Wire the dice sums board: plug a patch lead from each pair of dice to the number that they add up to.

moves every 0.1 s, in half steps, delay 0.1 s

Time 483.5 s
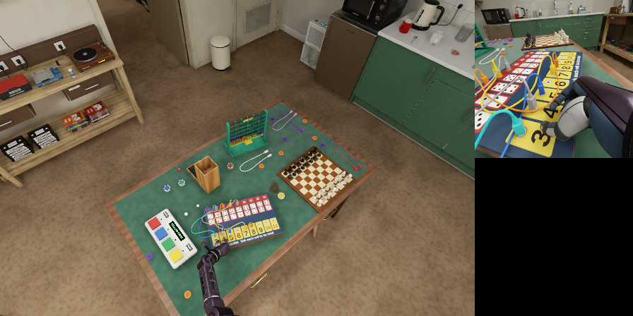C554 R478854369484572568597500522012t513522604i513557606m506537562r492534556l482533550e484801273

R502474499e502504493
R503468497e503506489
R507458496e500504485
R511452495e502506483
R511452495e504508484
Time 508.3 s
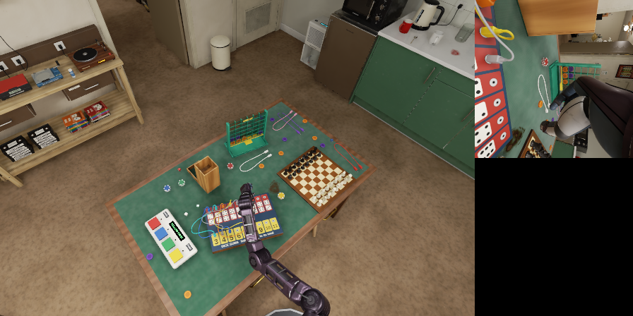C554 R519829434557572539443500582012t513522605i513556605m506537562r492533555l482533550e527824341

B497432499
B497431499
B498433500
B498436499
B498437499
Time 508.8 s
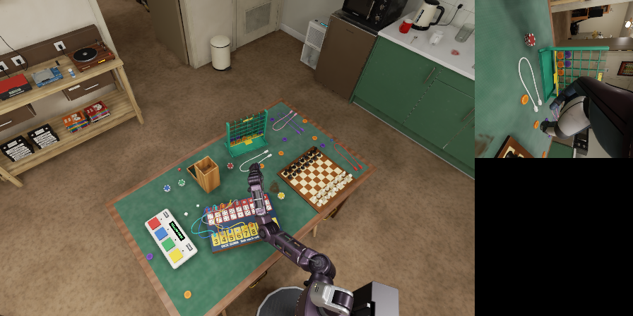C554 R531829467557572539443500582012t513522605i513556605m506537562r492533555l482533550e539824374

B498441499
B498443500
B498448500
B498452500
B499456499
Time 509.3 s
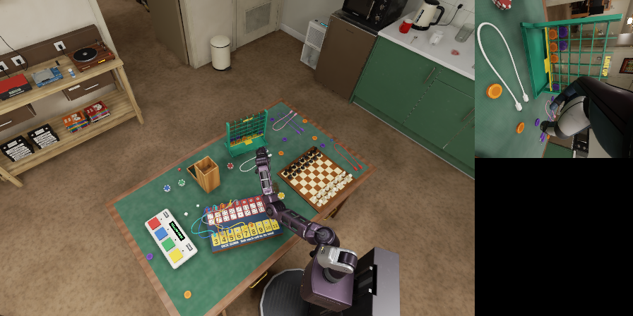C554 R542829495557572539443500583012t513522605i513556605m506537562r492533555l482533550e549824402

B499461499
B499466500
R501498498 B499472500
B499477500
B499484500
